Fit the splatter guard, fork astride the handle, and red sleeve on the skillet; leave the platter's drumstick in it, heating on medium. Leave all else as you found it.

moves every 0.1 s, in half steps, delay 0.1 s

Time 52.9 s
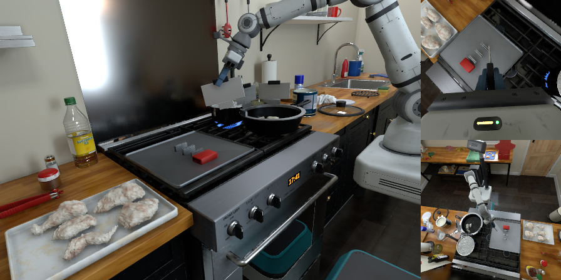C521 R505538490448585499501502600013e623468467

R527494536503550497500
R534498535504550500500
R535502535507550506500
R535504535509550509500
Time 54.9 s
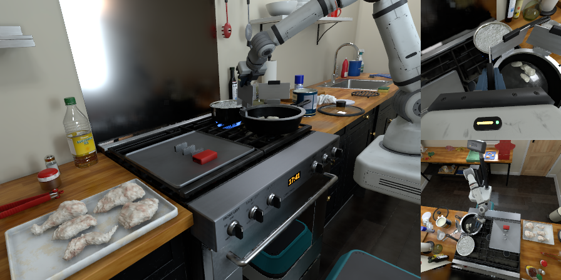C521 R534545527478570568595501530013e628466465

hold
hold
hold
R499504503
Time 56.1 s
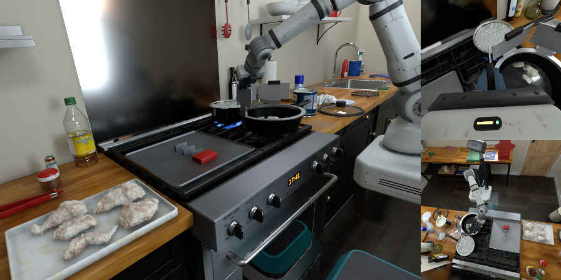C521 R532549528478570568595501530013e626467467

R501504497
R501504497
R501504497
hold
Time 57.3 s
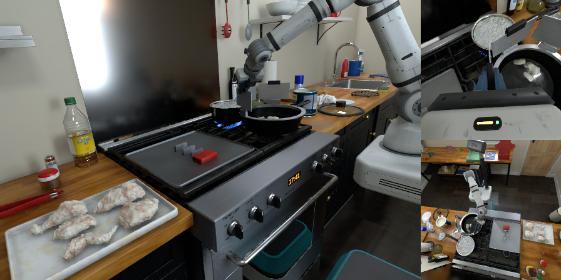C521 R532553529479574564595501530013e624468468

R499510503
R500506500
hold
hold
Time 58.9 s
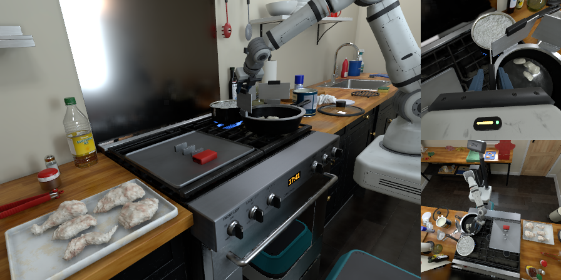C521 R532551529479575563595501530033e624468468

R489458466496482495500
R477482453494470492527
R466508443491460491500
R462522436491454489500
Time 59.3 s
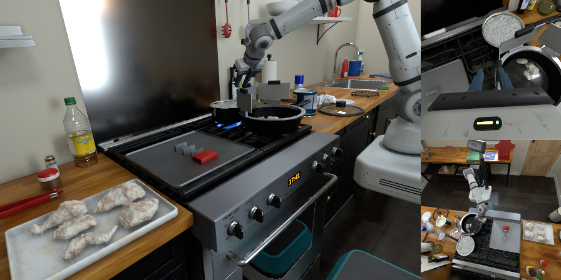C521 R529544520472578556589498546035e629466466

R462528431491450489500
R460530430490450487500
R461530432488450488500
R462528431489450490500
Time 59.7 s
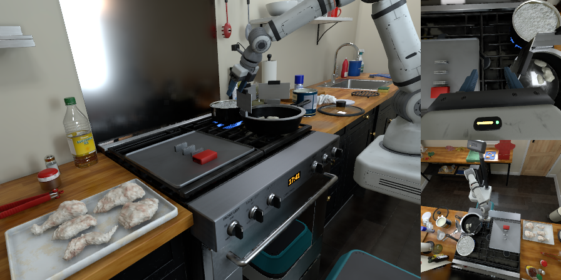C521 R522549508463584541570496571060e627466465

R464528431491450489500
R464528431491450489500
R467528436490450493500
R469526441493450499500
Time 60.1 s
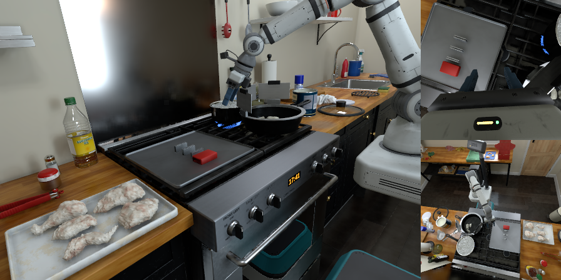C521 R513556491459590517535498594060e622469464

R472522447494450507500
R473522451494450511500
R477524453496452515500
R478522455495452518500
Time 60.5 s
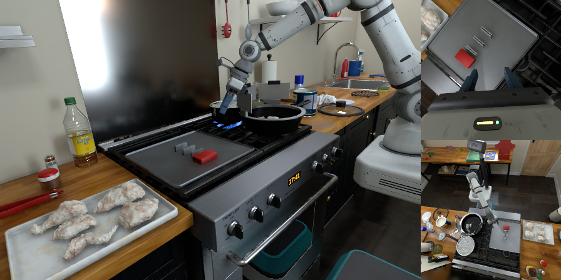C521 R507561480452588497500503600060e618471465

R477520453496450520500
R478520455496450520500
R479520454496450520500
R479520454495452518500
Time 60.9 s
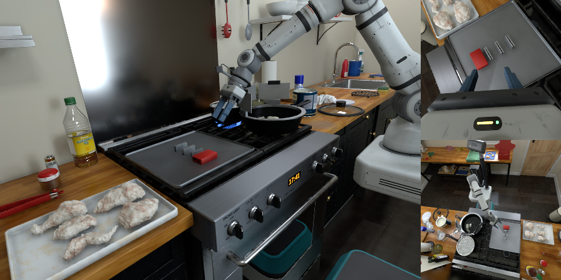C521 R502566470445580475464504593060e614473467

R480524456495454518500
R481530458496458515500
R484538465497468512500
R486544473499480507500
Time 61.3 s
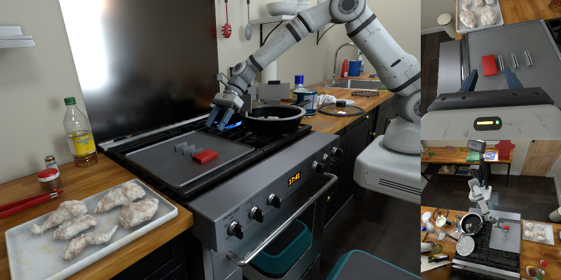C521 R497572461447573456436501577060e606479469

R490540483500490504500
R494530492
R498516496
hold
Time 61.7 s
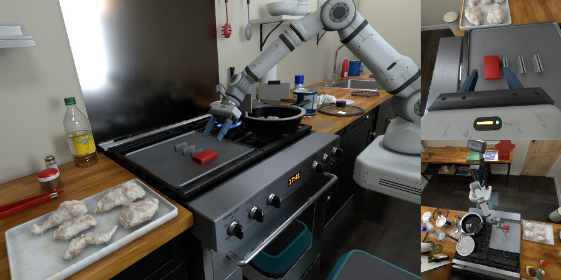C521 R496580458449571452431500573060e600484470

hold
hold
R497508499500500500497
R496518495
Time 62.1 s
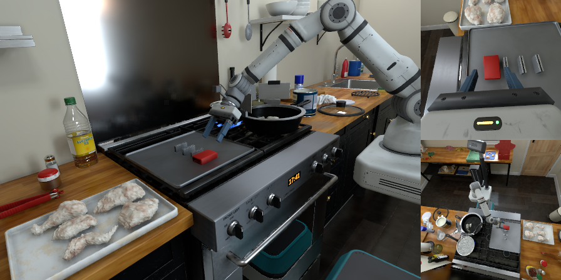C521 R495580458448571452431500573060e600485470

R491532491
R488540488
R484542485499500498500
R484540485
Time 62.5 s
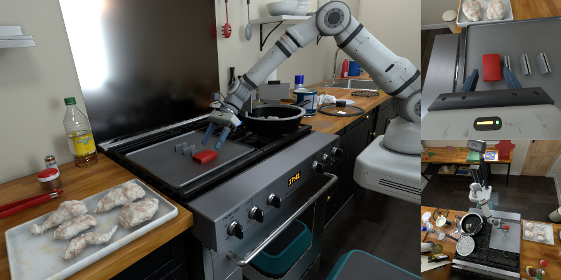C521 R493587456449571452431500573057e596488470

R487532486
R491524489
R492514493
R496508495
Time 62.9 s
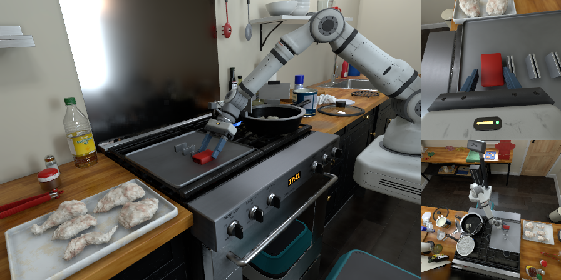C521 R491594453449571451431501573057e592493469

R499504498
hold
R500500500
R500498500500500500460
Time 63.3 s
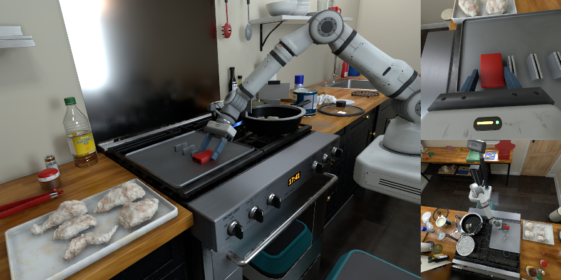C521 R490594453449571452431501573057e591494469

R500498500500500500460
R500500500500500500460
R500500500500500500460
R500500500500500500490
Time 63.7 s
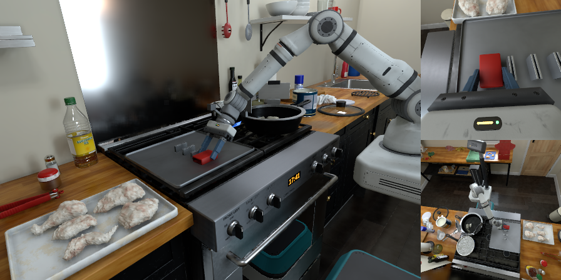C521 R490594453449571452431501573050e591494469

R500500500500500500490
R500500500500500500490
hold
hold
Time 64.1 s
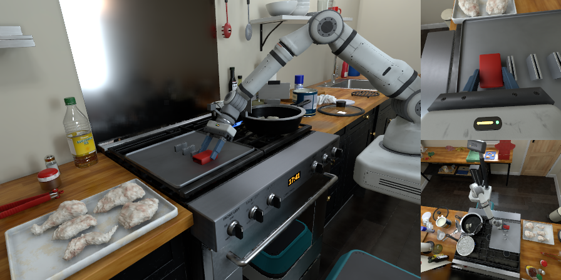C521 R490594453449571452431501573049e591494469

hold
hold
R500490500
R503478501
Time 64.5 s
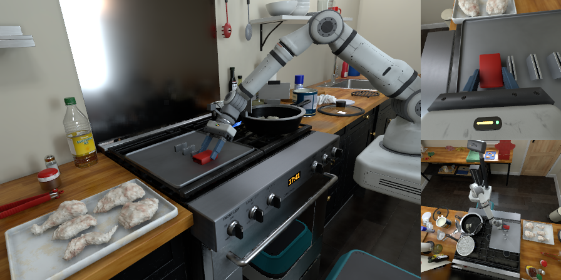C521 R490594453449571452431501573049e591494469

R511458504
R524444509
R546434519
R568432529
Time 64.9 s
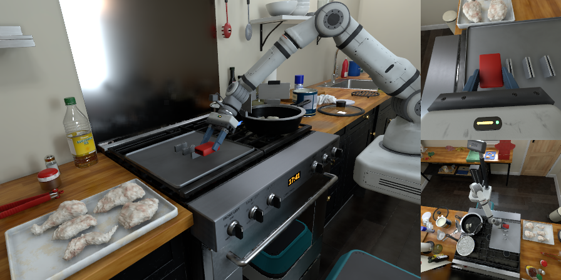C521 R494585454449571452432500573049e596489469

R585430534
R593432537
R597432540
R598434541
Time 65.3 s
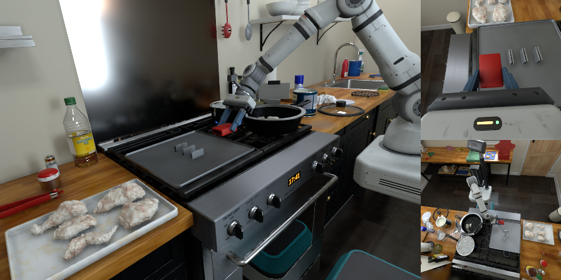C521 R512570462448571452432500573049e612475470

R598442546
R596452553
R597464564
R598474572
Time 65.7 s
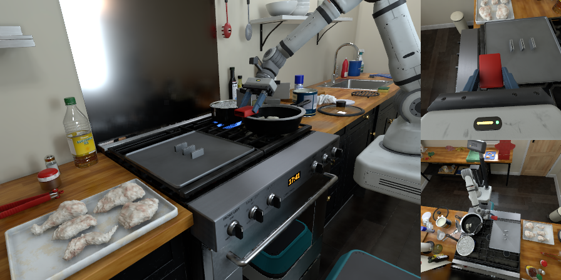C521 R532558472448571452432500573049e631465470

R598480576
R596482577
R597484579
R597484579
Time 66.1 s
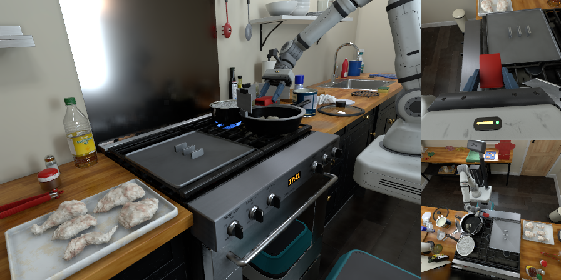C521 R553554488448570451432500573049e644461471

R597484579501500497500
R597486579
R596488582503504497500
R593490585504506494500
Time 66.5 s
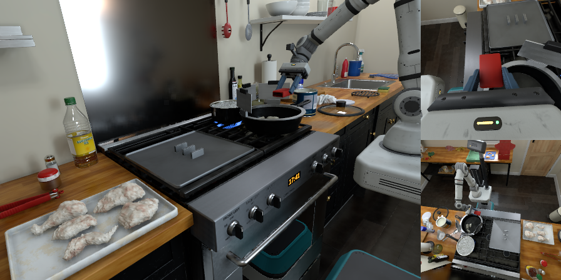C521 R573551505449571452432500573049e653460472

R592494588506508493500
R591498590505510491500
R592498592505512491500
R592498592507512490500
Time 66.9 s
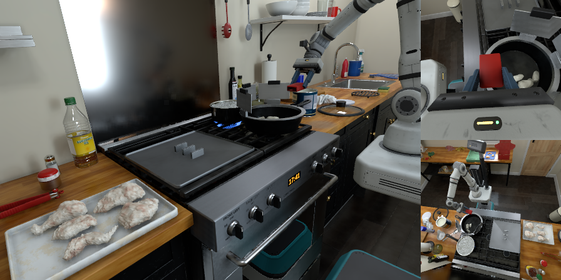C521 R593549523449575458437501578049e658459475

R591498590507512490500
R591498590507512490500
R592498592507512490500
R592498592507512490500
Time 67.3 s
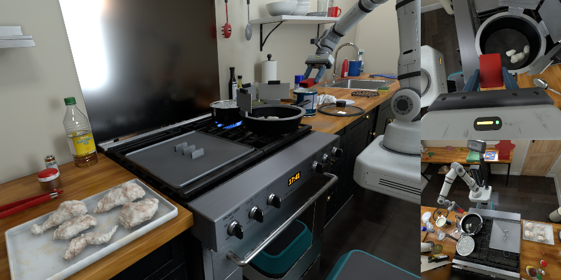C521 R612548542450580466444501583049e661460480

R588498588507512490500
R579500578506510493500
R560500561504508494500
R540500541503506497500
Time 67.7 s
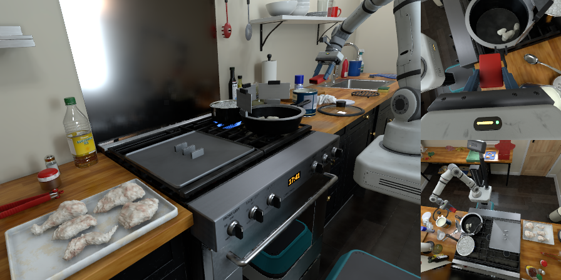C521 R629548559452583473451500587049e664463489

R518500520
hold
hold
hold
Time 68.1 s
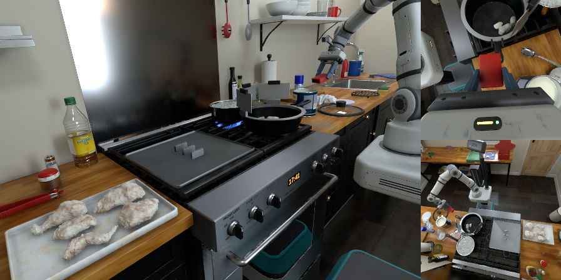C521 R633548563452584474453500588049e666464492

R503514507
R505534515501500497500
R505556526
R504570533
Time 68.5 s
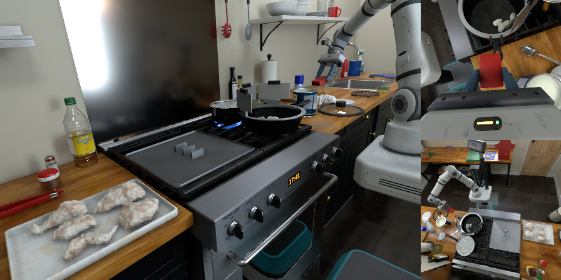C521 R634553565453585475453500588049e666465494

R504574533
R502568528
R496552515
R489538505
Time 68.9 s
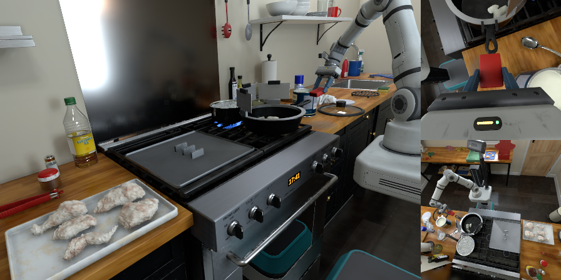C521 R634568571453585474453501588049e665471505

R485522496
R483514492
R480506489
R480504489
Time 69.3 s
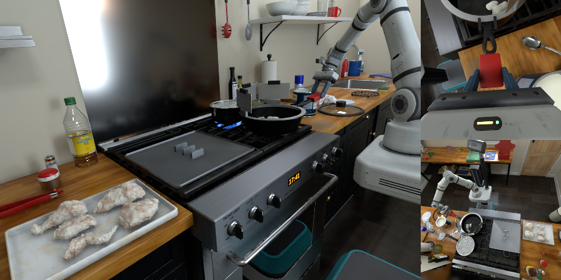C521 R631573571454585475453500588049e664472508

R475504487
R471506485
R470508483
R471506485
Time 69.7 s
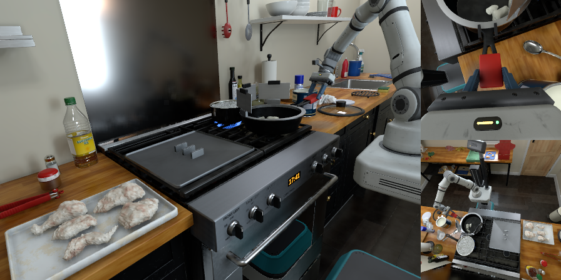C521 R625574568454585475453500588049e662471507

R471506485
R471506485
R471506485
R475506487
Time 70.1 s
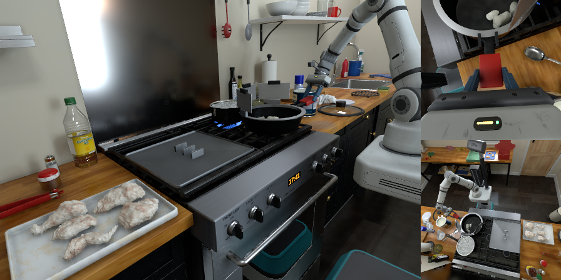C521 R619575564454585475453500588049e659471505

R482504489
R488502492
R492502497
R495502498
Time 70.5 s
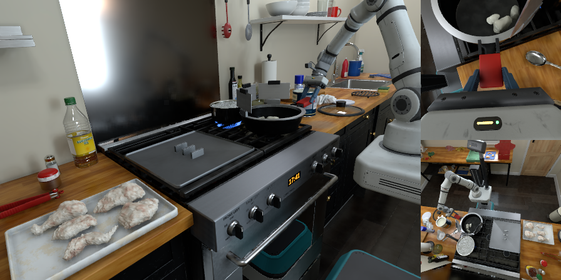C521 R615576562454585475453500588049e658471504

hold
hold
R499502498500500500516
hold
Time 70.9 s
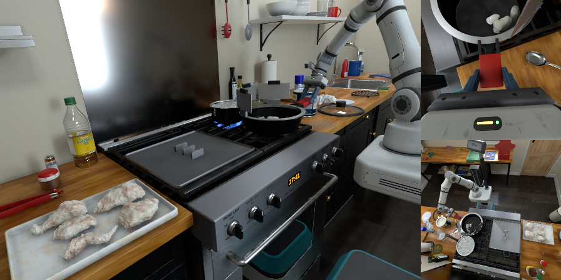C521 R615577562454585475453500588049e657471504

hold
hold
hold
hold
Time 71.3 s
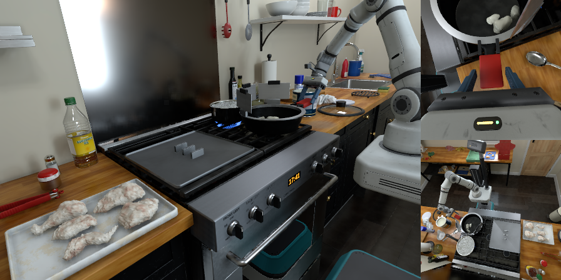C521 R615577562454585475453500588065e657471505

R503492503
R511478506
R518456511
R522432519499504498500
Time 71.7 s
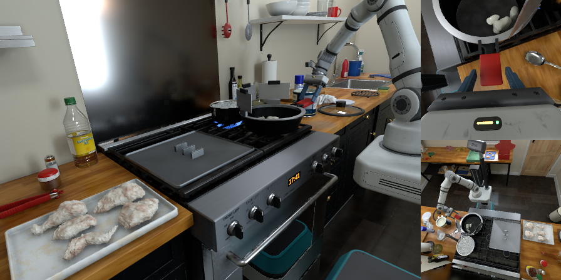C521 R616574563454585475453500588065e658470504

R516410526500508496500
R505396531500510496500
R491394535502514495481
R480400544501518493500
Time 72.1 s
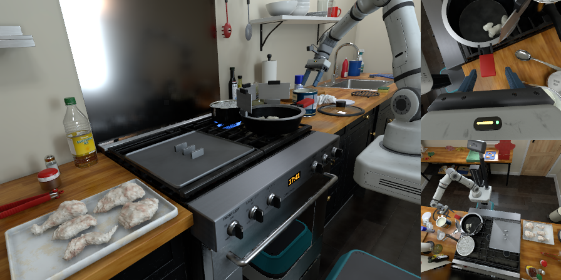C521 R619554569455586478458501591065e660467499

R468414556501524493500
R459438574502532490500
R454460587502536490500
R449478591503538492500
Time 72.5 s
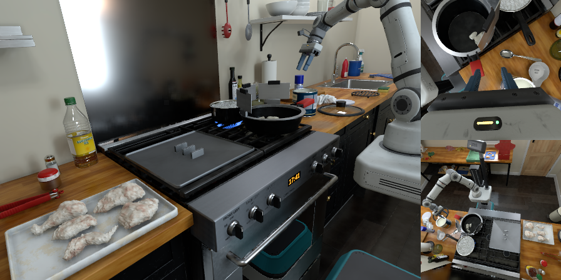C521 R613539580457589486474502597046e658468499

R457488579505534496500
R470492555505526498500
R483494530504516498500
R492498512
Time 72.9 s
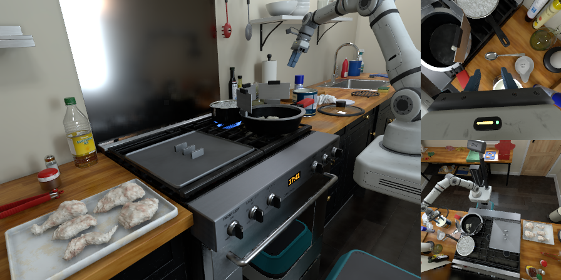C521 R604535597460592499499500600046e653473508

hold
hold
hold
hold
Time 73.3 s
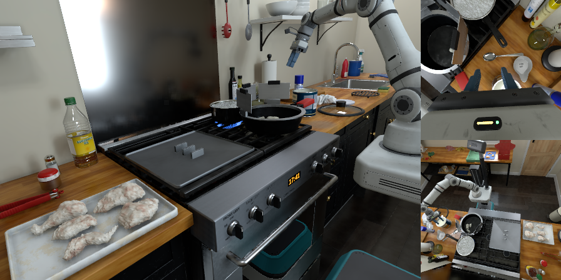C521 R603535598460592500501500600046e652474509

hold
B496500506
B489500515
B482500529
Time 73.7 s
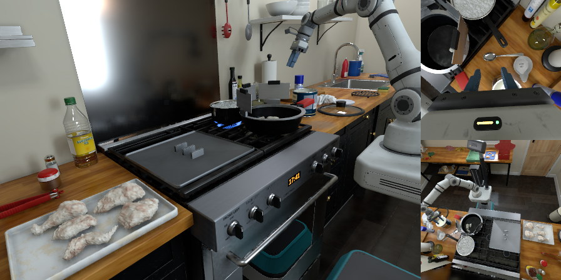C521 R603535597460592500500500600046e653474508

R502496495 B475500543
B468500557
R497500499 B461499571
R499500498 B456499584
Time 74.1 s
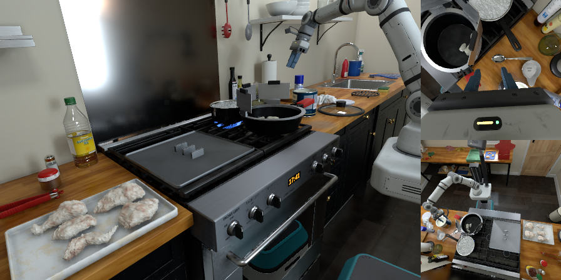C521 R599535583460592496492500600046e656474500

R499500498 B451499596
R497500497 B448498607
R499498498500498500500 B446497617
R502498499 B445497624
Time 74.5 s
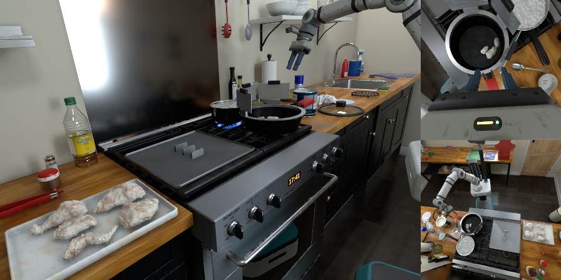C521 R593535554461592490474500597046e663474483

B445497629
B446495633
B449496631
R500500500 B452497625
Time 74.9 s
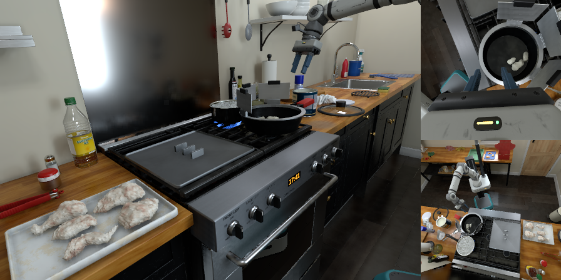C521 R590535517465592481453500588046e674474464

B455495620
B459495610
B466497596
R493504499 B472496584
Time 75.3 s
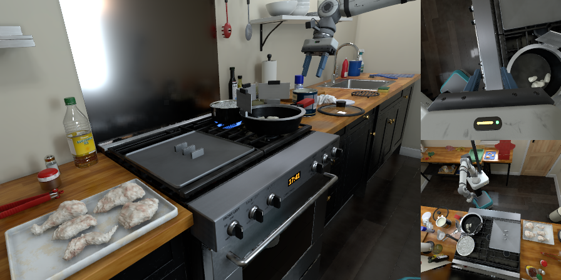C521 R591535482469591474435500576046e684474448

B476495568
R507498510 B485497549
R498502501 B493498533
B499497522
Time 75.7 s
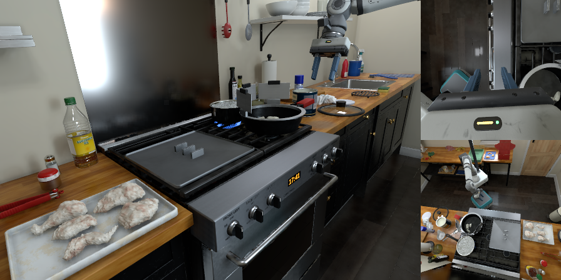C521 R591535461473592470426500567046e690474439

R501500508500502500500 B505497520
R502498504 B512498525
B518498532
B523498540
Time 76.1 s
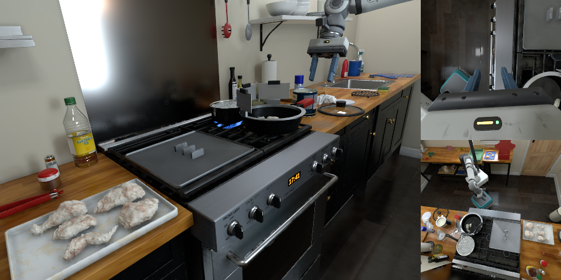C521 R586535455474592470424500565046e687474436

R500500500 B529499551
B534501561
B539502569
B543503576
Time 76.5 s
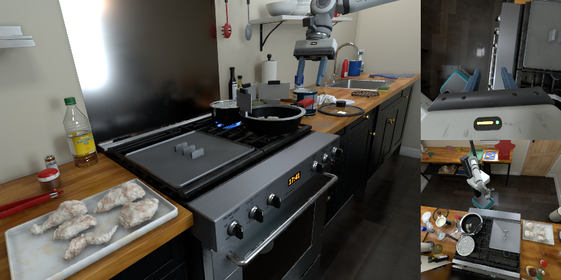C521 R570535438477592467418500557046e673474429

R499500498 B546505581
B548507585
B550508586
B553512581
